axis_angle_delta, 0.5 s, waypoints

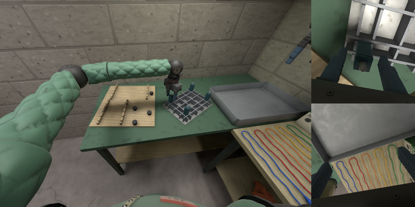R 624 -714 350, 0 0 -100, 0 -100 0, 110. L 685 -128 94, 0 0 -100, -82 -58 0, 52. Base. Head -2 43. Camera 144 -9 555, 72 -2 -69, -3 -100 0

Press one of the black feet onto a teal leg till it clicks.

right position: 0.0 0.0 0.0
left position: 0.7 0.6 5.8; rotation: 0.04 -0.04 -1.00 1.5
